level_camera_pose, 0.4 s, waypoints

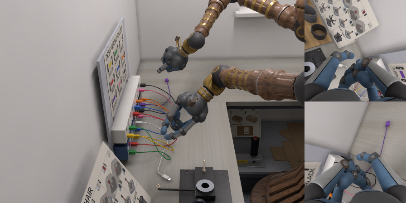R 9 764 1707, -59 68 43, 56 73 -38, 0, tips 0 27 136, 18 0 179, 0 -26 93, -17 0 179. L 12 717 1044, -73 63 -26, -59 -77 -22, 0, tips 0 -27 137, 17 0 179, 0 26 93, -17 0 179. Base. Camera 962, -3 49 87, 100 6 0
R502691677441568543556573462000t500500500i500500500m500500500r500500500 L503679511427563474441423478000t500500500i500500500m500500500r500500500 B500500500

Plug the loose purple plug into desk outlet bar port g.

R505691694456568558542573446000t500508484i500500499m500501517r500500499 Lt500493485i501500499m500499515
